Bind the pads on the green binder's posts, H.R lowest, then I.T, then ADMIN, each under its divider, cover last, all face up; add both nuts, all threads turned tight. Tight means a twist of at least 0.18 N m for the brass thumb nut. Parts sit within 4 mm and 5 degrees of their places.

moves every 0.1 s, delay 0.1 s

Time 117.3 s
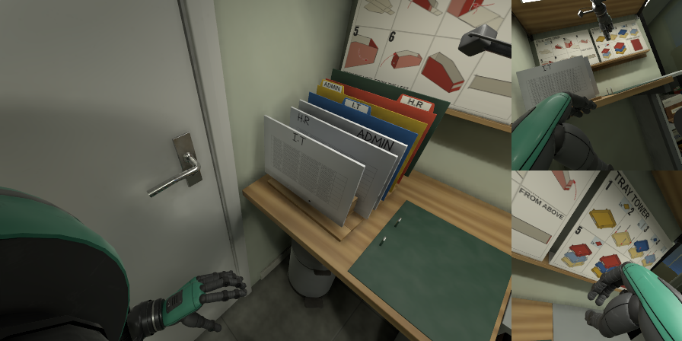C542 R606550320542590512587456524013t515533624i524561625m506561626r490540567l478539560e604508237 L477644294580559505448574458096t515512623i521394624m504394625r487393622l472396602e406585220 E530538

B508527575
B508525568
B507523560
B506520552
B505516543
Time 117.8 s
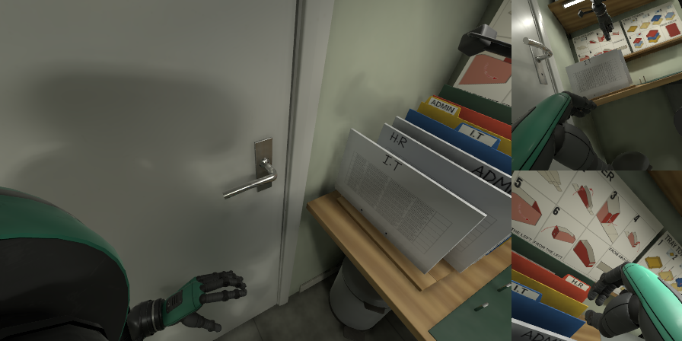C542 R606550320542590512587456524013t515533624i524561625m506561626r490540567l478539560e605508236 L477644294580559505448574458096t515512623i521394624m504394625r487393622l472396602e406585221 E530538

B504511533
B503508522
B502504511
hold
hold
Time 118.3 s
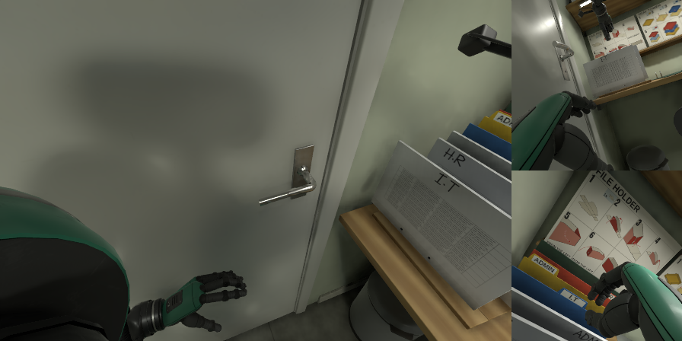C542 R606550320542590512587456524013t515533624i524561625m506561626r490540567l478539560e606508233 L477644294581559505448574458096t515512623i521394624m504394625r487393622l472396602e407585222 E530538

hold
hold
hold
hold
E490500
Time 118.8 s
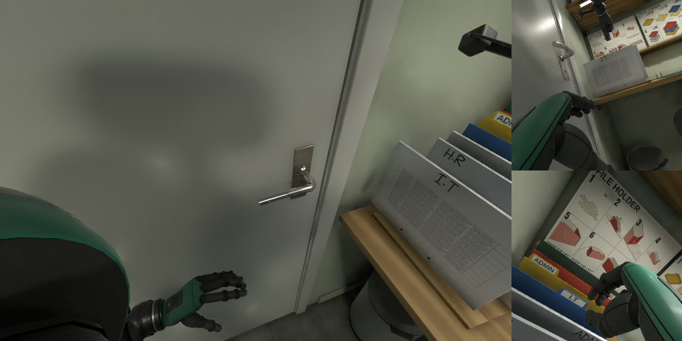C542 R606550320542590512587456524013t515533624i524561625m506561626r490540567l478539560e606508233 L477644294580559505448574458096t515512623i521394624m504394625r487393622l472396602e407585222 E530538

E467499
E434498
E399497
E371497
E352497
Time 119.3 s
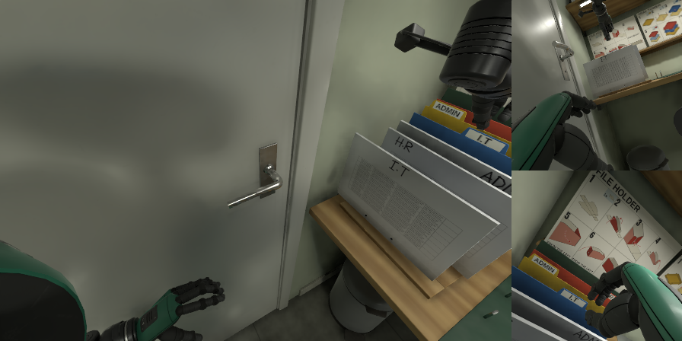C542 R578550346537590523577456547013t515533624i524561625m506561626r490540567l478539560e601508262 L460644286576559526461574446096t515512623i521394624m504394625r487393622l472396602e413585198 E514538

E346496
E353496
E372497
E401498
E438499
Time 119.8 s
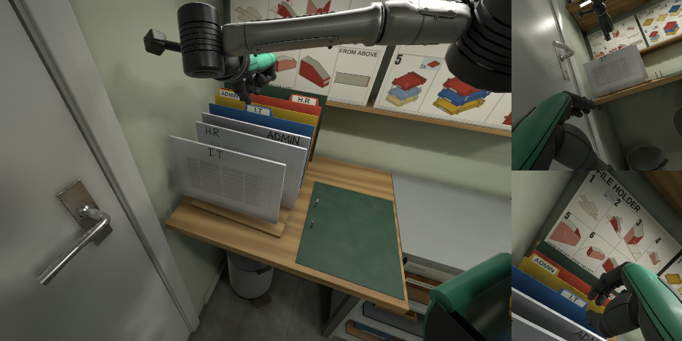C541 R479551369512590542525456586013t515533624i524561625m506561626r490540567l478539560e552509324 L432645246539559571508574434096t515512623i521394624m504394625r487393622l472396602e457585149 E471537

hold
hold
hold
hold
hold
